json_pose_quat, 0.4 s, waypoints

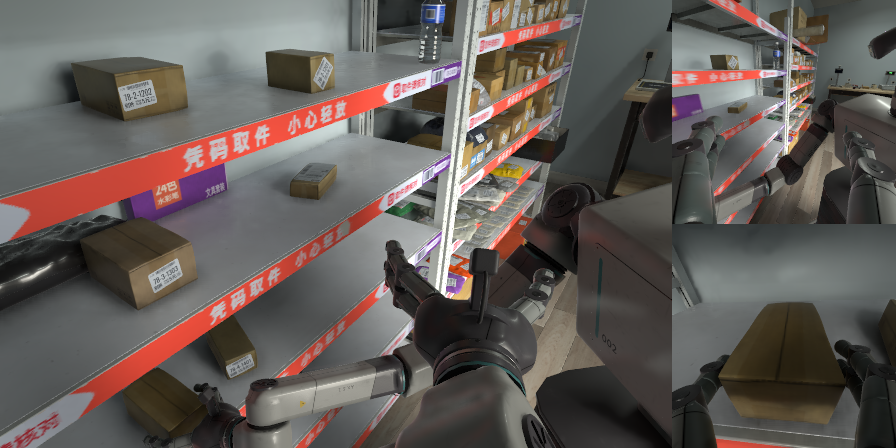R 857 -223 41, 75 -60 -29, -62 -78 0, 109, tips 0 -64 145, 12 63 147, -12 62 147. L 456 58 519, -34 -94 -7, -94 34 -3, 126, tips 0 75 145, 12 -74 147, -12 -74 147. Camera 638 420 774, -12 -88 -46, -99 14 -1
{"right": {"position": [0.857, -0.223, 0.041], "rotation": [0.197, 0.759, -0.265, 0.561], "gripper": 0.109, "thumb": [0.000, -0.064, 0.145], "index": [0.012, 0.063, 0.147], "middle": [-0.012, 0.062, 0.147]}, "left": {"position": [0.456, 0.058, 0.519], "rotation": [0.553, 0.410, -0.605, 0.400], "gripper": 0.126, "thumb": [0.000, 0.075, 0.145], "index": [0.012, -0.074, 0.147], "middle": [-0.012, -0.074, 0.147]}}

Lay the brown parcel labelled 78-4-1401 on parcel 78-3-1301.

{"right": {"position": [0.801, -0.187, 0.045], "rotation": [0.202, 0.758, -0.269, 0.559], "gripper": 0.126, "thumb": [0.000, -0.075, 0.145], "index": [0.012, 0.074, 0.147], "middle": [-0.012, 0.073, 0.147]}, "left": {"rotation": [0.553, 0.410, -0.606, 0.400]}}
